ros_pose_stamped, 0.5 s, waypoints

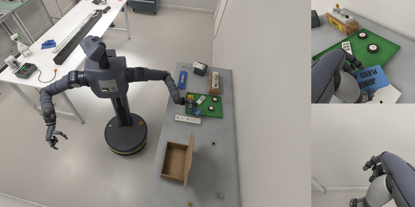R 469 -331 1052, 37 53 -77, 82 -57 0, 47, tips 15 4 124, 15 89 126, 6 43 75, -10 40 66, -21 39 60. L 239 670 958, 38 41 -83, 72 -69 -1, 30, tips 15 -16 124, 15 -77 125, 6 -45 62, -10 -43 56, -22 -42 51. Base. Camera 986 249 2126, -59 7 -81, 11 99 1
right_pose: {position: {x: 0.4688, y: -0.3313, z: 1.0516}, orientation: {x: -0.833, y: -0.435, z: -0.304, w: 0.157}}
right_gripper: {position: 0.0469}
right_thumb: {thumb_x: 0.0152, thumb_y: 0.0042, thumb_z: 0.1242}
right_index: {index_x: 0.0154, index_y: 0.0887, index_z: 0.1255}
right_middle: {middle_x: 0.0059, middle_y: 0.0434, middle_z: 0.0746}
right_ring: {ring_x: -0.0100, ring_y: 0.0404, ring_z: 0.0662}
right_little: {little_x: -0.0213, little_y: 0.0391, little_z: 0.0599}
left_pose: {position: {x: 0.2388, y: 0.6702, z: 0.9584}, orientation: {x: -0.879, y: -0.376, z: -0.267, w: 0.118}}
left_gripper: {position: 0.0305}
left_thumb: {thumb_x: 0.0147, thumb_y: -0.0157, thumb_z: 0.1242}
left_index: {index_x: 0.0145, index_y: -0.0772, index_z: 0.1254}
left_middle: {middle_x: 0.0063, middle_y: -0.0453, middle_z: 0.0625}
left_ring: {ring_x: -0.0105, ring_y: -0.0426, ring_z: 0.0559}
left_little: {little_x: -0.0221, little_y: -0.0417, little_z: 0.0510}
base: {forward: 0.0000, left: 0.0000, turn_left: 0.000}

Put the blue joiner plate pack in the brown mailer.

right_pose: {position: {x: 0.4689, y: -0.3315, z: 1.0515}, orientation: {x: -0.833, y: -0.435, z: -0.304, w: 0.157}}
right_thumb: {thumb_x: 0.0152, thumb_y: 0.0042, thumb_z: 0.1238}
right_index: {index_x: 0.0154, index_y: 0.0889, index_z: 0.1255}
right_middle: {middle_x: 0.0059, middle_y: 0.0435, middle_z: 0.0747}
right_ring: {ring_x: -0.0101, ring_y: 0.0408, ring_z: 0.0663}
right_little: {little_x: -0.0205, little_y: 0.0391, little_z: 0.0599}
left_pose: {position: {x: 0.3867, y: 0.5547, z: 0.9802}, orientation: {x: -0.947, y: -0.130, z: -0.291, w: 0.040}}
left_gripper: {position: 0.0151}
left_thumb: {thumb_x: 0.0161, thumb_y: -0.0342, thumb_z: 0.1212}
left_index: {index_x: 0.0164, index_y: -0.0603, index_z: 0.1225}
left_middle: {middle_x: 0.0063, middle_y: -0.0446, middle_z: 0.0632}
left_ring: {ring_x: -0.0108, ring_y: -0.0428, ring_z: 0.0556}
left_little: {little_x: -0.0214, little_y: -0.0409, little_z: 0.0516}
